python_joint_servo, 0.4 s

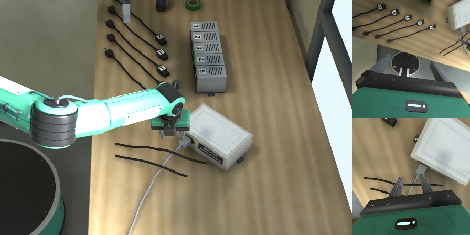R joints 104 48 -126 86 -71 54 135, 673 -329 84, 13 20 -97, 96 -27 7, 46. L joints 107 15 -87 86 -74 98 -107, 578 -12 338, 0 0 -100, 0 -100 0, 110. Torso joints 596. Camera 415 -1452 1424, 16 66 -74, 98 -20 3
right.servo_j([1.822, 0.837, -2.192, 1.506, -1.245, 0.940, 2.352])
right.gripper.move(0.046)
left.servo_j([1.864, 0.256, -1.519, 1.496, -1.297, 1.715, -1.873])
left.gripper.move(0.110)
torso.move(0.596)

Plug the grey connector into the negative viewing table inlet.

right.servo_j([1.826, 0.834, -2.188, 1.537, -1.268, 1.040, 1.882])
right.gripper.move(0.039)
left.servo_j([1.863, 0.256, -1.519, 1.497, -1.298, 1.714, -1.872])
torso.move(0.597)
